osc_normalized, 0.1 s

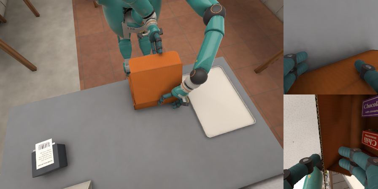R 453 44 227, 97 1 -25, -25 1 -97, 32, tips 0 -27 145, 12 22 146, -12 22 146. L 663 50 51, 12 -49 -86, -21 -86 46, 83, tips 0 51 145, 12 -48 147, -12 -49 147. Base. Camera 873 -139 753, -39 8 -92, 23 97 -1

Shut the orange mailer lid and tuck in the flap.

[-0.032, -0.003, 0.031, 0.004, 0.109, 0.000, 0.00, 0.000, 0.023, 0.004, 0.000, 0.000, 0.000, 0.000, 0.000, 0.000, 0.000, 0.000, 0.000, 0.000, 0.000, 0.000, -0.32, 0.000, 0.000, 0.000, 0.000, 0.000, 0.000, 0.000, 0.000, 0.000, 0.000, 0.000, 0.000]
